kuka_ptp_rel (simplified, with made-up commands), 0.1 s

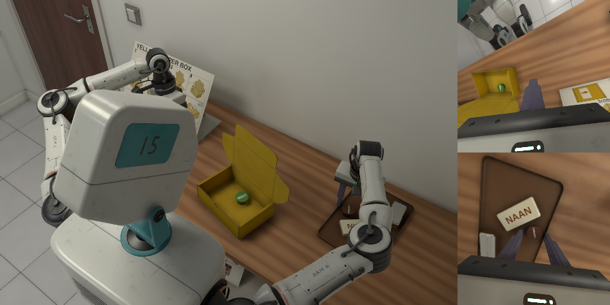R joints 99 30 -106 56 -79 81 -158, 630 -277 36, 9 0 -100, -4 100 0, 59. L joints 110 53 -93 87 -65 98 -159, 476 265 162, -7 -23 -97, 27 93 -24, 0. Torso joints 223. Base. Camera -214 -386 1064, 58 38 -72, 56 -83 0

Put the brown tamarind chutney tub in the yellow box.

R: PTP_REL {A1 -0.18, A2 -0.13, A3 0.02, A4 -0.25, A5 -0.03, A6 -0.11, A7 -0.56}
R: GRIP(55.5)
